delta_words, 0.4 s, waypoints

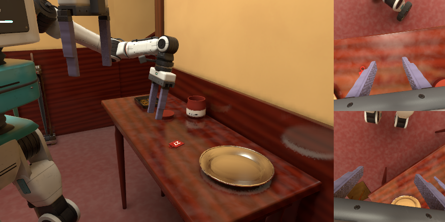R -189 116 625, 0 100 0, 33 0 94, 128. L -46 347 888, -19 98 -9, -45 -1 89, 64. Camera 448, 0 36 93, 100 0 0

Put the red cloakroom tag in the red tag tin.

R right 0 tipaway 0 L right 86 down 40 near 61 tipnear 6 ccw 16 tipleft 8
